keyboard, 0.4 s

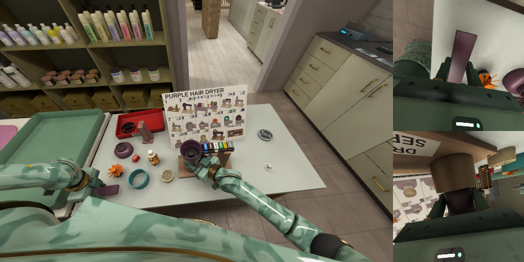R -22 565 275, -71 36 60, -65 0 -76, 58. L -407 595 141, 2 100 0, -13 0 99, 37. Base. Head 12 52. Camera 645, 0 79 61, 100 0 0

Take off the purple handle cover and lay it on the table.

R> x10 L> a3 f31 s2 x10
